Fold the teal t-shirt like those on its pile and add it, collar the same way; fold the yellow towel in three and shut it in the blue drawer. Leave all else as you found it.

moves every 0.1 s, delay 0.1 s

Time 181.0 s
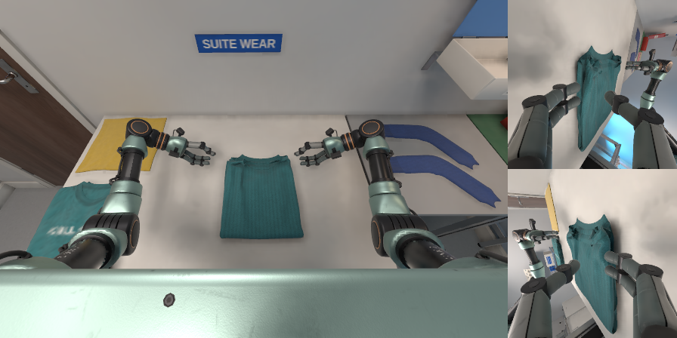C558 R540648356416554501554584499035t500473645i512525646m488526647e577616275 L453648356584555499555416500035t500527645i512475647m488475647e412616277 E500558

B475554499
B474556499
R501500500 B473556500
B475553500
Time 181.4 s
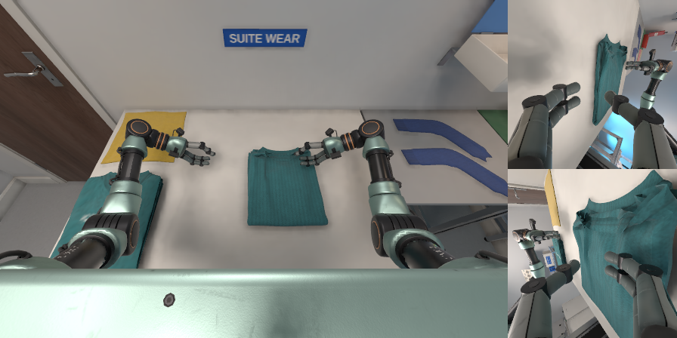C558 R541648356416554501554584499035t500473645i512525646m488526647e580616277 L454648357584554499554416500035t500527645i512475647m488475647e414616278 E500558

B478547500
B481540500
B485532500
B491519499
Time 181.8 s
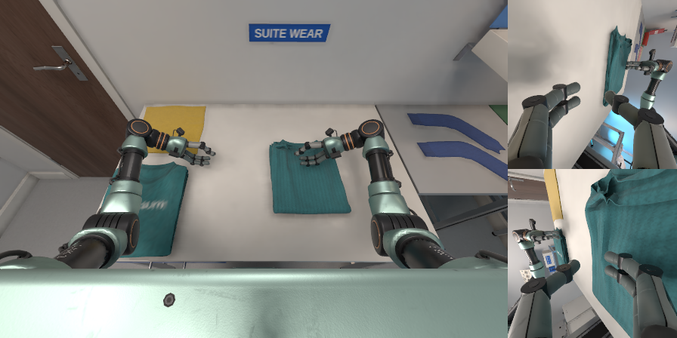C558 R541648357416554501554584499035t500473645i512525646m488526647e580616277 L454648357584554499554416500035t500527645i512475647m488475647e415616279 E500558

B496508500
hold
hold
hold
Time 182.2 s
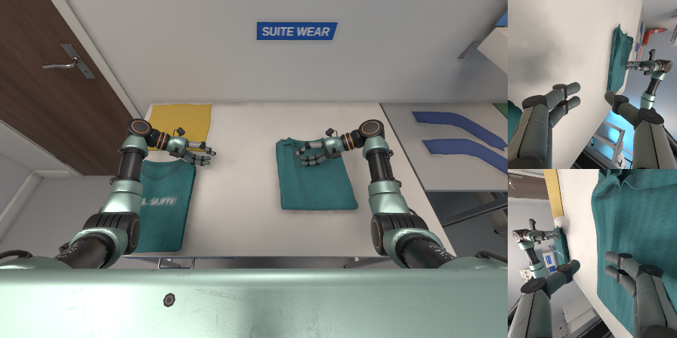C558 R541648357416554501554584499035t500473645i512525646m488526647e579616277 L454648357584554499554416500035t500527645i512475647m488475647e414616279 E500558

hold
hold
hold
hold
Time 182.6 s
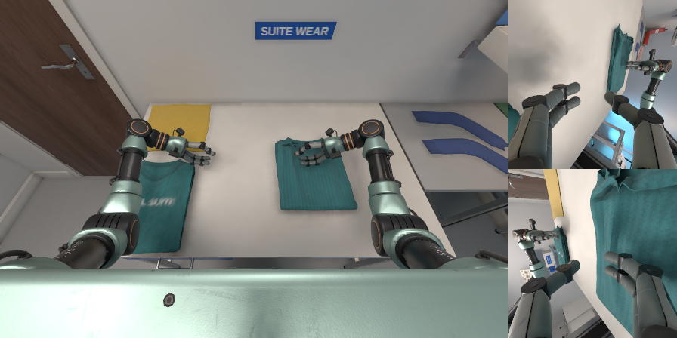C558 R541648357416554501554584499035t500473645i512525646m488526647e580616277 L454648357584554499554416500035t500527645i512475647m488475647e414616278 E500558

hold
R501498499500500499500t500497500i500503500m500503500 L501497497502501501500t500501500i500499500m500499500
R502497498500500497500t500496500i500505500m500504500 L500495495504503501500
R503497498500500496500t500495500i500506500m500505500 L500494494506504502500
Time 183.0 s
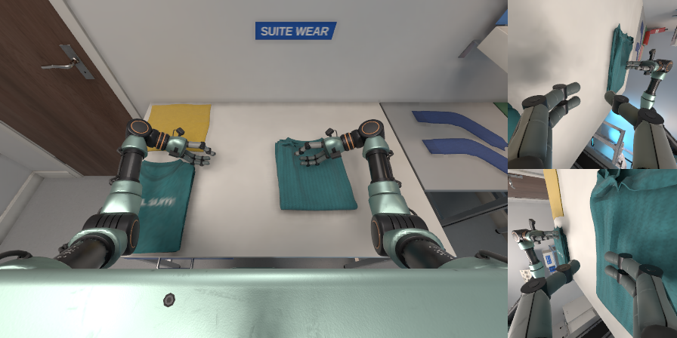C558 R541648356416555501555584499036t500473645i512526646m488526647e579616277 L454648357584555499555416498035t500527645i512474647m488475647e414616278 E500558

R504497498500500495500i500504500 L501492494507504502500m500499500
R505496498500500495500t500495500i500505500m500505500 L501492493507505502500
R505496498500500494500 L501492492508506502500
R505496498500500493500t500494500i500506500m500506500 L501491491509506503500
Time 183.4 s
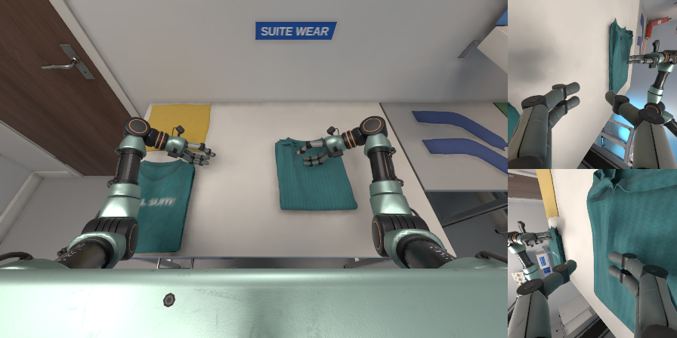C558 R543647356420560501560580499047t500468645i512532646m488531647e580616276 L454645355582557499557419487037t500528645i512474647m488474647e414617276 E500558

R505496498500500493500t500496500i500504500m500504500 L501491491510507503500i500499500
R505496498500500493500t500494500i500506500m500506500 L501490490511507503500
R505496498500500492500t500496500i500504500m500504500 L501490490511507503500
R505497498500500492500t500494500i500506500m500506500 L501490489512508503500
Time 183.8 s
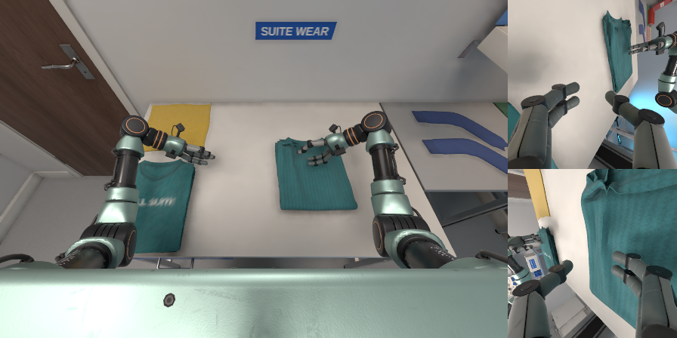C558 R545646356427568501568573499058t500462645i512537646m488537647e580616276 L455642351579561500558425469037t500528645i512473647m488473647e413618272 E500558

R505497498500499492500t500496500i500504500m500504500 L501490488512509504500t500501500m500499500
R505497497500499491500t500494500i500506500m500506500 L501490487513509504500
R505497498500500490500t500497500i500504500m500504500 L502490487513509504500
R505497498500500490500t500494500i500506500m500506500 L502490487513509504500
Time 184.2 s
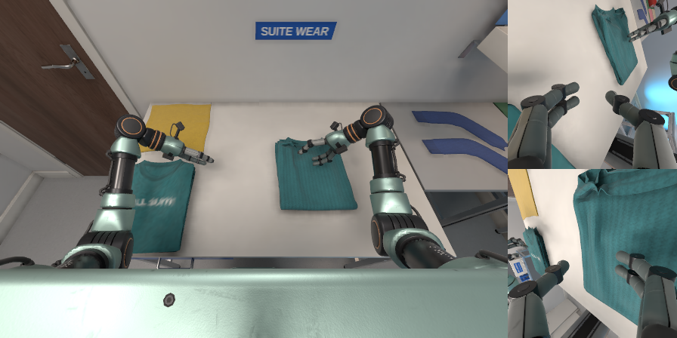C558 R548645355438578500578562499071t500455645i512544646m488543647e579616277 L455637346575566503556437446038t500528646i512473647m488473647e411620267 E500558

R505497498500500491500t500496500i500504500m500504500 L501491486514509504500i500499500
R504498498500500491500t500494500i500506500m500506500 L501491485514509504500
R504498498500500490500t500497500i500503500m500504500 L501492485514509504500
R504498498500500490500t500494500i500506500m500506500 L502493486513510503500
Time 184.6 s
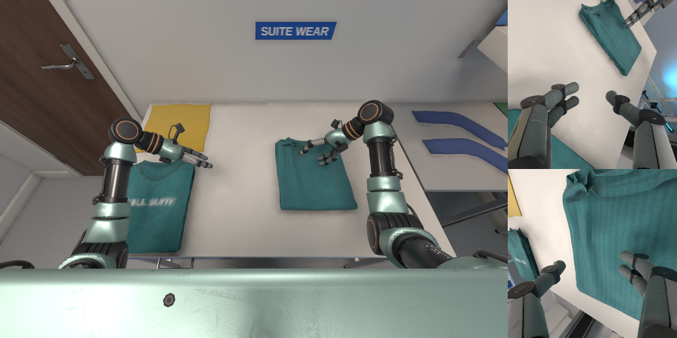C558 R550645355449586500586551499082t500450646i512549647m488549647e576616278 L456634340572569507552454428039t500528646i512472647m488473647e408621261 E500558

R503499498500500490500t500497500i500503500m500503500 L501493486513510503500t500501500m500499500
R502499498500500490500t500494500i500506500m500506500 L501494485514510502500
R502498498500500490500t500498500i500502500m500502500 L501494484514510502500i500499500
R502498498500500491500t500493500i500507500m500507500 L501494484513510502500t500501500m500499500
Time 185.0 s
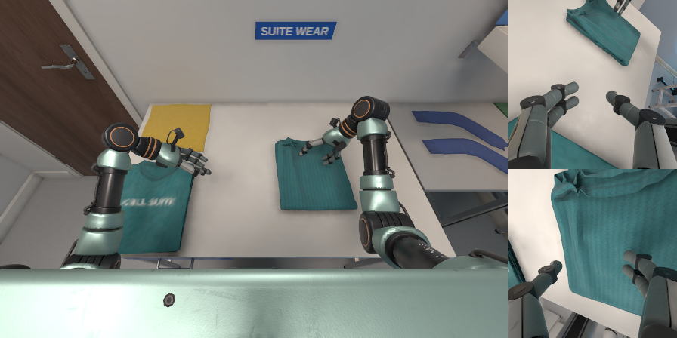C558 R552645354461592500592539499090t500446646i512553647m488553647e573617279 L456632335570571510543470415040t500529646i512472647m488472647e406622256 E500558

R503500498500500491500t500498500i500502500m500502500 L501494485513510501500
R502504499501500491500t500493500i500507500m500507500 L501495486512510501500
R501507499501500491500t500498500i500502500m500502500 L501496486512510501500t500501500i500499500m500499500
R501508499500499492500t500494500i500507500m500507500 L501496486512509501500
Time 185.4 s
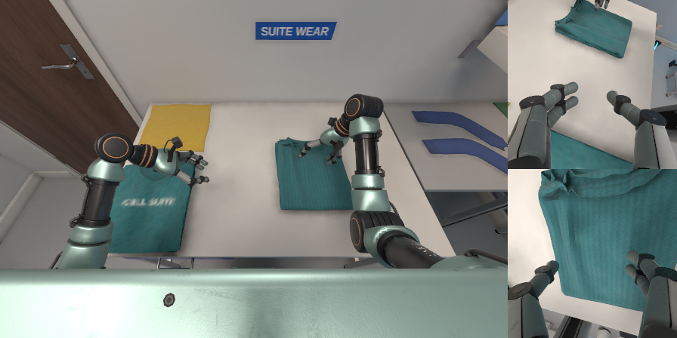C558 R553646354475597501597525499103t500439646i512559647m488559647e566618279 L456629329570570514528491404041t500530646i512471647m488471647e399620248 E500558

R501508498499499492500t500498500i500503500m500503500 L501496486511508501500t500501500i500499500m500499500
R501510498500500492500t500494500i500506500m500506500 L501496487510508501500
R501512498500500492500t500497500i500503500m500502500 L501497487510508501500t500501500i500499500m500499500
R500511499500500493500t500494500i500505500m500505500 L501498488509507501500
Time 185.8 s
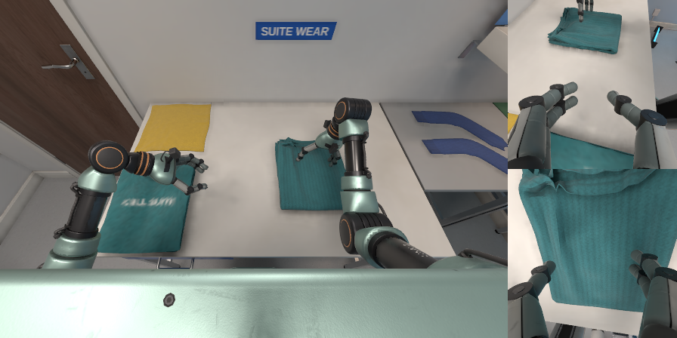C558 R554651354487599500599513499114t500434646i512565647m488565647e560619278 L457628323571569517516508402043t500531646i512471647m488471647e393617242 E500558

R500510499500500494500t500497500m500503500 L501498489508507501500i500499500m500499500
R501510499500500495500t500495500i500505500m500505500 L500498490508506501500
R500509499500500495500i500503500 L501498491507505501500
R500507499500500496500t500495500i500505500m500505500 L501498491506505500500
